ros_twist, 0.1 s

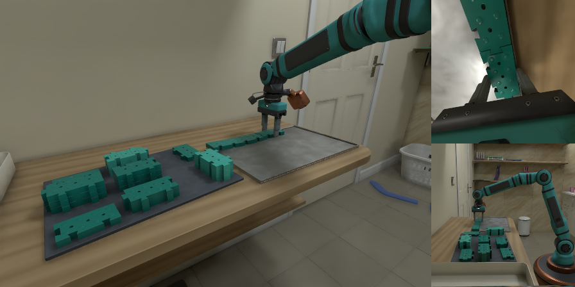R 782 -163 23, 0 0 -100, 100 -6 0, 55. Camera 177 508 316, 77 -52 -36, -57 -82 -2

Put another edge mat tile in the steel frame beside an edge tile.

twist: {linear: {x: -0.003, y: -0.005, z: 0.001}, angular: {x: 0.00, y: 0.00, z: 0.00}}
gripper: {position: 0.070}
